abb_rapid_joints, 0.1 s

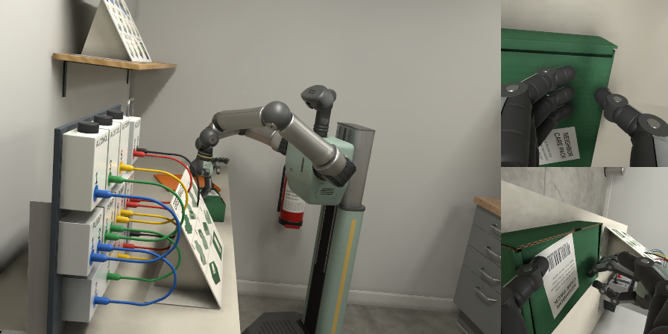R joints 103 66 -105 117 -30 41 66, 460 -95 975, -10 88 -47, -9 46 88, 73, tips 0 -48 145, 23 102 129, 0 43 147, -23 101 130. L joints 124 12 -117 93 -67 24 -12, 567 41 942, 14 0 -99, 99 -3 14, 20, tips 0 20 145, 23 -18 146, 0 -18 147, -23 -18 147. Torso joints 607. Base. Camera 912 1725 1451, -31 -93 -21, -95 29 13
T_ROB_R: MoveAbsJ [103.2,66.0,-105.1,117.1,-30.1,41.2,65.6], vmax, fine, tool0;
T_ROB_R: g_MoveTo 73.2;
T_ROB_R: Set_thumb [0.0,-48.0,145.3];
T_ROB_R: Set_index [23.0,102.5,129.0];
T_ROB_R: Set_middle [0.0,42.9,146.5];
T_ROB_R: Set_ring [-23.0,101.3,130.4];
T_ROB_L: MoveAbsJ [124.4,11.9,-117.0,93.0,-67.1,24.5,-11.8], vmax, fine, tool0;
T_ROB_L: g_MoveTo 20.3;
T_ROB_L: Set_thumb [0.0,19.9,144.9];
T_ROB_L: Set_index [23.0,-18.3,146.5];
T_ROB_L: Set_middle [0.0,-18.1,146.6];
T_ROB_L: Set_ring [-23.0,-18.2,146.6];
Set_torso [607.5];
Set_base [0.0,0.0,0.0];

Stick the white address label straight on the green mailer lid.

T_ROB_R: MoveAbsJ [101.2,66.6,-104.8,116.6,-27.3,42.3,65.6], vmax, fine, tool0;
T_ROB_R: g_MoveTo 69.7;
T_ROB_R: Set_thumb [0.0,-44.6,145.4];
T_ROB_R: Set_index [23.0,102.4,129.1];
T_ROB_R: Set_middle [0.0,43.2,146.5];
T_ROB_R: Set_ring [-23.0,102.6,129.2];
T_ROB_L: MoveAbsJ [123.1,11.4,-117.5,93.4,-66.4,22.9,-11.0], vmax, fine, tool0;
T_ROB_L: g_MoveTo 28.3;
T_ROB_L: Set_thumb [0.0,20.2,145.6];
T_ROB_L: Set_index [23.0,-26.8,149.5];
T_ROB_L: Set_middle [0.0,-25.4,149.6];
T_ROB_L: Set_ring [-23.0,-30.4,150.6];
Set_torso [606.3];
Set_base [0.0,-0.1,0.0];
